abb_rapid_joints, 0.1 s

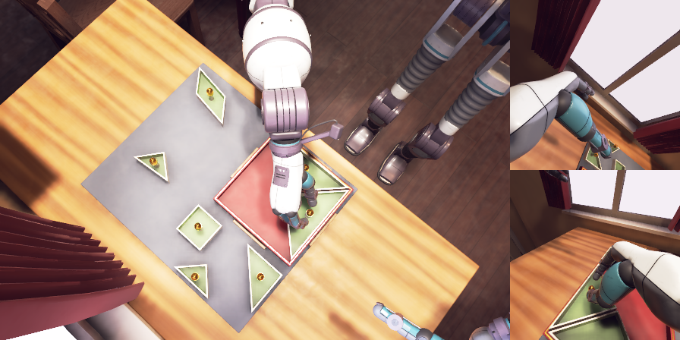R joints 40 42 -32 117 52 -61 39, 628 -94 87, -9 48 -87, 97 23 2, 14, tips 22 34 153, 23 82 155, 9 55 89. L joints 67 50 -47 114 -138 54 -61, 785 125 314, 37 -83 -42, -82 -50 26, 119, tips 21 14 152, 30 -130 154, 6 -130 154. Torso joints 516. Camera 809 -103 977, -19 -15 -97, -64 77 1
T_ROB_R: MoveAbsJ [40.0,42.1,-32.0,116.8,51.6,-60.6,39.2], vmax, fine, tool0;
T_ROB_R: g_MoveTo 13.9;
T_ROB_R: Set_thumb [22.1,34.0,153.1];
T_ROB_R: Set_index [23.2,82.0,154.8];
T_ROB_R: Set_middle [9.1,54.6,88.7];
T_ROB_L: MoveAbsJ [67.1,50.4,-46.6,114.3,-138.4,54.3,-61.1], vmax, fine, tool0;
T_ROB_L: g_MoveTo 119.0;
T_ROB_L: Set_thumb [21.4,13.5,151.9];
T_ROB_L: Set_index [29.9,-129.6,153.6];
T_ROB_L: Set_middle [5.8,-130.1,154.5];
Set_torso [515.7];

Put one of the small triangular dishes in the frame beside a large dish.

T_ROB_R: MoveAbsJ [44.7,42.0,-31.7,111.8,57.5,-61.5,34.2], vmax, fine, tool0;
T_ROB_R: g_MoveTo 14.4;
T_ROB_R: Set_thumb [22.2,34.1,153.0];
T_ROB_R: Set_index [23.1,82.6,154.8];
T_ROB_R: Set_middle [8.1,54.6,91.7];
T_ROB_L: MoveAbsJ [67.1,50.3,-46.7,114.2,-138.4,54.2,-61.1], vmax, fine, tool0;
T_ROB_L: Set_index [29.9,-129.5,153.6];
